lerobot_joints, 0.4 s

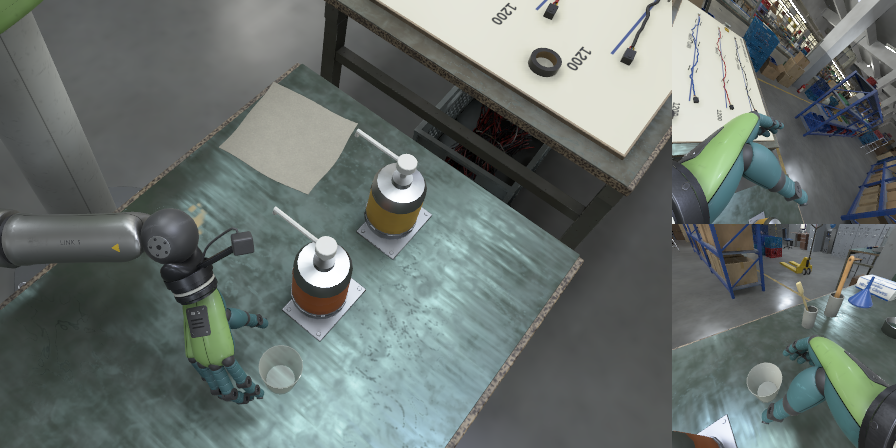R joints 28 15 -28 86 -12 -74 100, 674 -204 99, 49 26 -83, 47 -88 0, 90, tips 15 -6 125, 21 98 125, 4 100 125, -12 100 122, -28 100 105. L joints 28 31 15 136 17 -95 105, 521 377 494, 91 -36 -22, -33 -93 14, 96, tips 15 12 123, 21 -106 124, 4 -106 125, -13 -107 122, -28 -104 102. Camera 848 -418 985, -19 46 -87, 86 51 8
{"right_j1.pos": 27.9, "right_j2.pos": 14.6, "right_j3.pos": -27.7, "right_j4.pos": 86.1, "right_j5.pos": -12.4, "right_j6.pos": -73.9, "right_j7.pos": 100.2, "right_grip.pos": 94, "right_thumb_x.pos": 15.1, "right_thumb_y.pos": -6.1, "right_thumb_z.pos": 124.7, "right_index_x.pos": 21.0, "right_index_y.pos": 98.5, "right_index_z.pos": 125.4, "right_middle_x.pos": 4.0, "right_middle_y.pos": 99.7, "right_middle_z.pos": 125.3, "right_ring_x.pos": -12.5, "right_ring_y.pos": 99.7, "right_ring_z.pos": 121.7, "right_little_x.pos": -28.2, "right_little_y.pos": 100.1, "right_little_z.pos": 104.6, "left_j1.pos": 28.5, "left_j2.pos": 30.7, "left_j3.pos": 15.4, "left_j4.pos": 136.4, "left_j5.pos": 16.6, "left_j6.pos": -94.8, "left_j7.pos": 104.9, "left_grip.pos": 100, "left_thumb_x.pos": 15.0, "left_thumb_y.pos": 12.0, "left_thumb_z.pos": 123.1, "left_index_x.pos": 21.1, "left_index_y.pos": -105.6, "left_index_z.pos": 124.2, "left_middle_x.pos": 4.0, "left_middle_y.pos": -106.2, "left_middle_z.pos": 125.3, "left_ring_x.pos": -12.6, "left_ring_y.pos": -106.9, "left_ring_z.pos": 121.5, "left_little_x.pos": -28.2, "left_little_y.pos": -104.4, "left_little_z.pos": 102.2}

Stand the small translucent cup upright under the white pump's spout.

{"right_j1.pos": 31.0, "right_j2.pos": 11.3, "right_j3.pos": -29.9, "right_j4.pos": 73.8, "right_j5.pos": -14.9, "right_j6.pos": -66.4, "right_j7.pos": 104.1, "right_grip.pos": 79, "right_thumb_x.pos": 15.2, "right_thumb_y.pos": 1.1, "right_thumb_z.pos": 124.7, "right_index_x.pos": 21.0, "right_index_y.pos": 89.9, "right_index_z.pos": 125.4, "right_middle_x.pos": 4.1, "right_middle_y.pos": 90.9, "right_middle_z.pos": 125.3, "right_ring_x.pos": -12.4, "right_ring_y.pos": 90.9, "right_ring_z.pos": 121.6, "right_little_x.pos": -27.2, "right_little_y.pos": 94.0, "right_little_z.pos": 107.7, "left_j1.pos": 28.5, "left_j2.pos": 30.7, "left_j3.pos": 15.4, "left_j4.pos": 136.4, "left_j5.pos": 16.6, "left_j6.pos": -94.8, "left_j7.pos": 104.9, "left_grip.pos": 100, "left_thumb_x.pos": 15.0, "left_thumb_y.pos": 11.9, "left_thumb_z.pos": 123.1, "left_index_x.pos": 21.1, "left_index_y.pos": -105.6, "left_index_z.pos": 124.2, "left_middle_x.pos": 4.0, "left_middle_y.pos": -106.2, "left_middle_z.pos": 125.3, "left_ring_x.pos": -12.6, "left_ring_y.pos": -106.9, "left_ring_z.pos": 121.5, "left_little_x.pos": -28.2, "left_little_y.pos": -104.4, "left_little_z.pos": 102.2}
